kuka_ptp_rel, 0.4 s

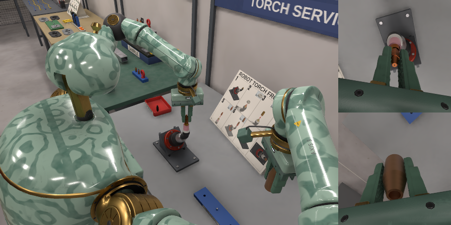R joints 147 63 -115 115 -105 123 -144, 394 -312 1160, 0 1 -100, 50 87 1, 29. L joints 140 20 -126 106 148 -78 148, 440 93 1071, 0 1 -100, -87 49 0, 12. Torso joints 312. Base. Camera 5 -498 1626, 42 69 -58, 84 -54 -3

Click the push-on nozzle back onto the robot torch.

R: PTP_REL {A1 0.01, A2 0.10, A3 -0.06, A4 -0.02, A5 -0.05, A6 0.01, A7 -0.12}
R: GRIP(18.6)
L: PTP_REL {A1 -9.05, A2 4.23, A3 11.42, A4 -0.31, A5 -4.41, A6 -11.13, A7 -37.32}
L: GRIP(0.0)
